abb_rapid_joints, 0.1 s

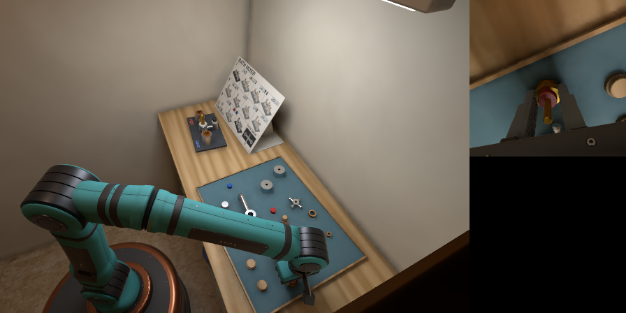R joints 48 9 100 0 72 -111, 508 -498 29, 0 0 -100, -89 45 0, 27. Camera 214 -563 825, 46 51 -73, 74 -67 0
MoveAbsJ [47.8,8.6,99.6,-0.1,71.9,-111.3], vmax, fine, tool0;
g_MoveTo 27.0;

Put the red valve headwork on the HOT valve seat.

MoveAbsJ [47.7,8.4,99.1,-0.5,72.5,-112.5], vmax, fine, tool0;
g_MoveTo 16.2;
